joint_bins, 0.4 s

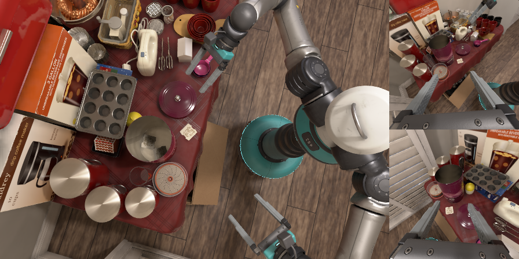R joints 111 115 -73 134 -77 73 25, 309 -346 313, 73 19 -66, 6 -98 -21, 69. L joints 78 43 -34 108 -71 90 -17, 382 52 368, 14 -74 -66, -99 -12 -7, 80. Torso joints 139. Camera 447 -111 1100, -7 -13 -99, -87 50 0

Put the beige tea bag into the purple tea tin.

107 118 74 138 84 85 113 211 128 128 128 128 128 128 128 255 128
